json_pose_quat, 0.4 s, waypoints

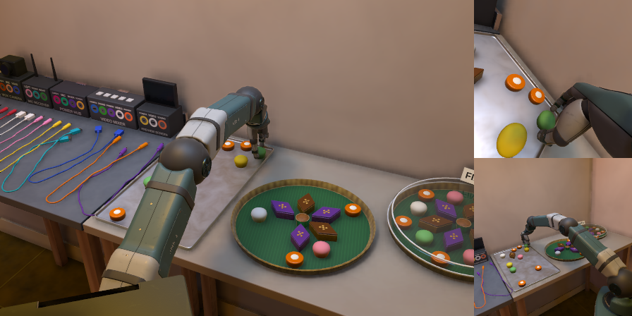R 701 -418 31, -2 -4 -100, 86 -51 0, 27, tips 15 18 125, 15 77 125, 6 44 74. Base. Camera -579 -85 849, 82 -17 -54, -22 -97 -3
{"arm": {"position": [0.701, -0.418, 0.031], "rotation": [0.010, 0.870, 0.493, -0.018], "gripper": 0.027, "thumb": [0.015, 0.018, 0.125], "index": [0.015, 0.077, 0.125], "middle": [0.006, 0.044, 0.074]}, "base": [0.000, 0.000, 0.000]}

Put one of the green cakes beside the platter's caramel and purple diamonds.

{"arm": {"position": [0.701, -0.419, 0.025], "rotation": [0.011, 0.870, 0.493, -0.019], "gripper": 0.020, "thumb": [0.015, 0.022, 0.125], "index": [0.016, 0.073, 0.126]}}
